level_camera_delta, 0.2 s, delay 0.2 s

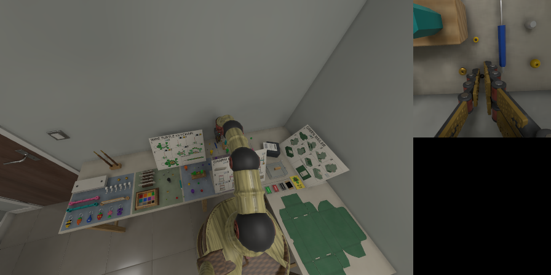R 115 1092 803, -1 100 4, -98 0 -22, 7. Base. Camera 1111, 0 79 61, 100 0 0

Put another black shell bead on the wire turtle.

R492446483499508500498 B500500500
